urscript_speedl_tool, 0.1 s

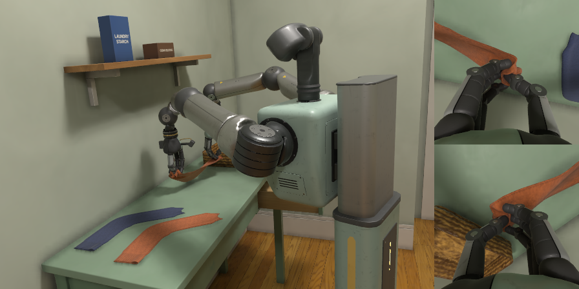R -45 462 1626, -3 100 -2, -94 -4 -33, 0, tips 0 -5 143, 23 2 144, 0 13 148, -23 2 144. L -212 462 1435, 1 100 3, -23 3 -97, 0, tips 0 4 142, 23 -1 144, 0 -13 148, -23 -1 144. Base. Camera 1362, -2 24 97, 100 8 0

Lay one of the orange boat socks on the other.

speedl(in_tool([0.000, 0.000, 0.000, 0.00, 0.00, 0.00]), a=5) # right
rq_move(254) # right
set_thumb([0.000, 0.000, 0.000]) # right
set_index([0.000, 0.000, 0.000]) # right
set_middle([0.000, 0.000, 0.000]) # right
set_ring([0.000, 0.000, 0.000]) # right
speedl(in_tool([0.000, 0.000, 0.000, 0.00, 0.00, 0.00]), a=5) # left
rq_move(255) # left
set_thumb([0.000, 0.000, 0.000]) # left
set_index([0.000, 0.016, 0.003]) # left
set_middle([0.000, 0.000, 0.000]) # left
set_ring([0.000, 0.000, 0.000]) # left
set_base([0.000, 0.000, 0.00])
